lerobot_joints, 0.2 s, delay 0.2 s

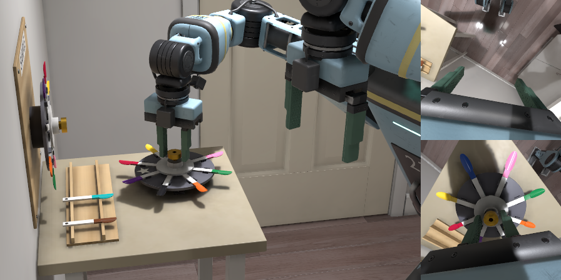R joints -17 100 54 113 97 -90 -4, 433 -442 67, 0 0 -100, -57 82 0, 40. L joints 159 16 -87 80 -58 107 -111, 475 53 322, 0 0 -100, 0 100 0, 110. Torso joints 301. Base. Camera 1056 701 735, -47 -76 -44, -85 53 0
{"right_j1.pos": -17.5, "right_j2.pos": 99.7, "right_j3.pos": 54.5, "right_j4.pos": 113.3, "right_j5.pos": 96.8, "right_j6.pos": -90.1, "right_j7.pos": -3.8, "right_grip.pos": 37, "left_j1.pos": 159.0, "left_j2.pos": 15.9, "left_j3.pos": -87.4, "left_j4.pos": 79.5, "left_j5.pos": -57.8, "left_j6.pos": 107.0, "left_j7.pos": -110.6, "left_grip.pos": 100, "t1.pos": 300.8, "forward.pos": 0.0, "left.pos": 0.0, "turn_left.pos": 0.0}

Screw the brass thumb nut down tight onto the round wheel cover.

{"right_j1.pos": -15.9, "right_j2.pos": 100.0, "right_j3.pos": 52.8, "right_j4.pos": 113.3, "right_j5.pos": 97.1, "right_j6.pos": -89.8, "right_j7.pos": -55.4, "right_grip.pos": 37, "left_j1.pos": 159.0, "left_j2.pos": 15.9, "left_j3.pos": -87.4, "left_j4.pos": 79.5, "left_j5.pos": -57.8, "left_j6.pos": 107.0, "left_j7.pos": -110.6, "left_grip.pos": 100, "t1.pos": 300.9, "forward.pos": 0.1, "left.pos": -0.1, "turn_left.pos": 0.0}
